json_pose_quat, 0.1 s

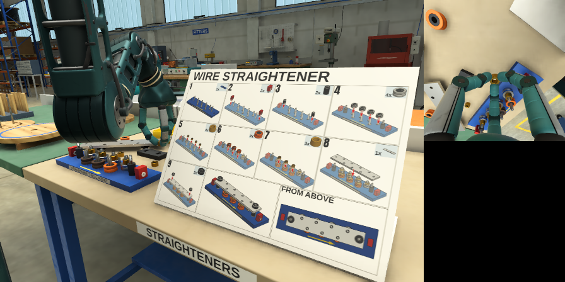R 322 204 84, 1 0 -100, -98 -22 -1, 14, tips 0 -15 152, 14 8 152, -14 8 153. Base. Camera -69 -453 295, 63 73 -28, 75 -66 -5
{"arm": {"position": [0.322, 0.204, 0.084], "rotation": [0.001, -0.780, 0.626, -0.002], "gripper": 0.014, "thumb": [0.000, -0.015, 0.152], "index": [0.014, 0.008, 0.152], "middle": [-0.014, 0.008, 0.153]}, "base": [0.000, 0.000, 0.000]}

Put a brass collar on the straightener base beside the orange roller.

{"arm": {"position": [0.279, 0.223, 0.099], "rotation": [0.001, -0.777, 0.630, -0.001], "gripper": 0.000, "thumb": [0.000, -0.004, 0.147], "index": [0.002, 0.002, 0.146], "middle": [0.001, -0.001, 0.145]}}
